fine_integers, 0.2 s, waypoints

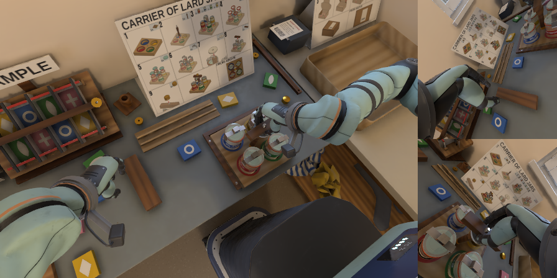R 394 -73 159, 1 0 -100, 100 5 1, 20, tips 12 22 104, 18 54 106, 3 55 105. L 423 295 211, 0 0 -100, -82 58 0, 16, tips 13 -19 104, 13 -60 105, 6 -36 62. Base. Camera 255 210 656, 33 -25 -91, -51 -86 6
39419,-7339,15925,21579,22695,58,1958,1221,2241,10418,1812,5424,10562,341,5495,10548,42292,29538,21105,-14420,27889,-12,1627,1312,-1933,10450,1281,-6009,10535,562,-3631,6172,0,0,0

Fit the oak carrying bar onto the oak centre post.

39374,-7327,15884,21556,22723,38,460,1321,3340,10116,1701,4475,10261,353,5055,10403,42282,29531,21108,-14420,27888,-7,1641,1337,-1949,10450,1280,-6001,10533,562,-3638,6151,-1,4,-3
